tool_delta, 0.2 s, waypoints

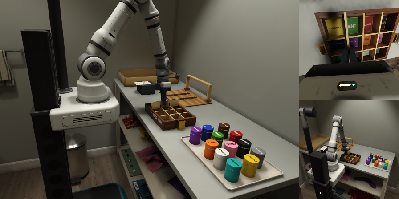R 99 424 1069, 8 98 -18, 37 -20 -91, 4. Base. Camera 497, 1 36 93, 100 -4 0

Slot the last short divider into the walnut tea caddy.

R500499505500500500496
